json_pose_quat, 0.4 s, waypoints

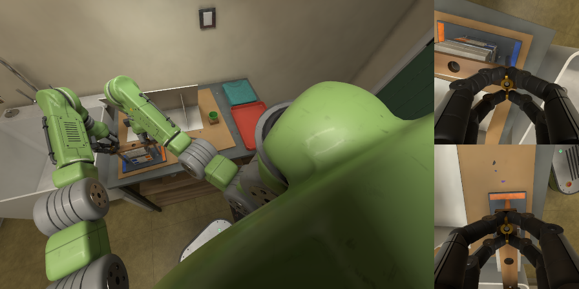R 573 -107 163, 2 1 -100, -90 44 -2, 0, tips 18 -7 146, 18 7 146, -18 8 146, -18 -7 147. L 641 37 164, 0 -3 -100, 23 97 -3, 0, tips 19 7 146, 18 -8 146, -18 -6 146, -18 9 146. Base. Camera 84 -48 736, 39 -37 -84, -68 -73 0
{"right": {"position": [0.573, -0.107, 0.163], "rotation": [0.011, -0.530, 0.848, -0.004], "gripper": 0.000, "thumb": [0.018, -0.007, 0.146], "index": [0.018, 0.007, 0.146], "middle": [-0.018, 0.008, 0.146], "ring": [-0.018, -0.007, 0.147]}, "left": {"position": [0.641, 0.037, 0.164], "rotation": [0.002, 0.115, 0.993, -0.015], "gripper": 0.000, "thumb": [0.019, 0.007, 0.146], "index": [0.018, -0.008, 0.146], "middle": [-0.018, -0.006, 0.146], "ring": [-0.018, 0.009, 0.146]}, "base": [0.000, 0.000, 0.000]}

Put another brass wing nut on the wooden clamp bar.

{"right": {"position": [0.573, -0.107, 0.160], "rotation": [0.005, -0.084, 0.996, -0.005], "thumb": [0.018, 0.004, 0.141], "index": [0.018, -0.007, 0.140], "middle": [-0.018, -0.009, 0.138], "ring": [-0.018, 0.009, 0.139]}, "left": {"position": [0.642, 0.036, 0.162], "rotation": [-0.005, 0.543, 0.839, -0.013], "thumb": [0.018, -0.004, 0.141], "index": [0.018, 0.008, 0.139], "middle": [-0.018, 0.008, 0.140], "ring": [-0.018, -0.006, 0.140]}}
